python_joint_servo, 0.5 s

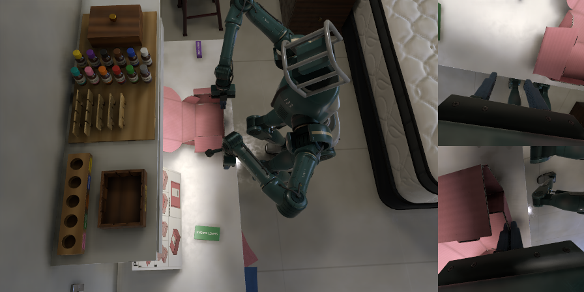R joints 124 31 -126 119 -65 46 -19, 376 -61 70, 0 29 -96, -100 2 0, 3. L joints 135 57 -120 120 110 -84 54, 386 241 162, 9 -1 -100, -4 -100 0, 59. Torso joints 261. Base. Camera 459 689 1514, -3 -35 -93, -100 6 1
right.servo_j([2.171, 0.545, -2.208, 2.084, -1.126, 0.810, -0.324])
right.gripper.move(0.003)
left.servo_j([2.358, 1.004, -2.096, 2.103, 1.924, -1.465, 0.943])
left.gripper.move(0.059)
torso.move(0.261)
base.move(0.000, 0.000, 0.000)

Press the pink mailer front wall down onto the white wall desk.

right.servo_j([2.149, 0.538, -2.223, 2.083, -1.151, 0.788, -0.315])
left.servo_j([2.357, 1.003, -2.096, 2.102, 1.925, -1.465, 0.943])
